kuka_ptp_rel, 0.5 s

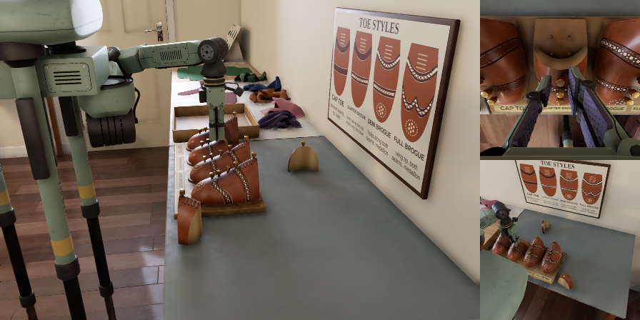R joints -101 101 69 132 68 97 -34, 501 177 909, 0 0 -100, 0 -100 0, 25. Torso joints 594. Base. Camera 405 -995 1312, 13 91 -39, 99 -15 -1

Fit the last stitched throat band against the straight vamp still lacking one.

PTP_REL {A1 6.22, A2 0.71, A3 -1.05, A4 -4.98, A5 -0.60, A6 2.16, A7 9.58}
GRIP(26.2)
